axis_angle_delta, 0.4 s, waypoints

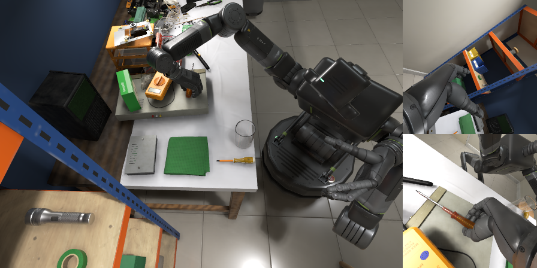R 485 -470 816, -2 -22 -98, -75 65 -13, 21, tips 15 26 124, 20 63 125, 4 61 123, -12 61 120, -28 61 110. L 530 98 1048, 57 -82 5, -82 -57 8, 96, tips 15 12 123, 21 -106 124, 4 -106 125, -13 -107 122, -28 -104 102. Camera 847 72 1530, -30 -42 -86, -74 67 -7

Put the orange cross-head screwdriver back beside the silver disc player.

right position: 0.0 0.0 -0.1; rotation: -0.92 0.34 -0.18 0.1; gripper: 4.1; thumb: -0.1 -0.4 0.0; index: 0.1 1.3 0.0; middle: 0.0 1.9 0.2; ring: 0.0 1.7 0.1; little: 0.1 1.3 0.0
left position: 0.0 0.0 0.0
